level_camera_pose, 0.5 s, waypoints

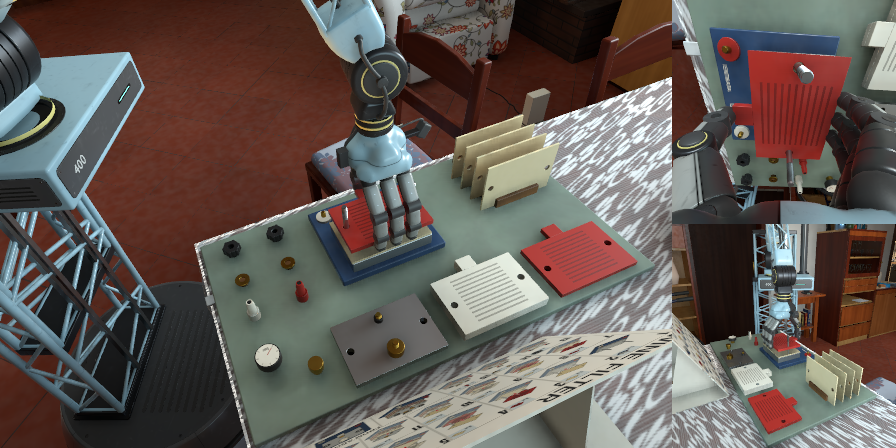R 19 602 603, -1 100 -1, 39 0 -92, 130, tips 0 -78 177, 30 75 178, 0 75 179, -30 75 178. Base. Camera 709, -7 73 68, 100 9 0
R505651401499600499539500408130t500500500i500500500m500500500r500500500 B500500500

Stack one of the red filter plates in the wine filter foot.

R505657401499600499539499408115t500534502i500481502m500482502r500481502
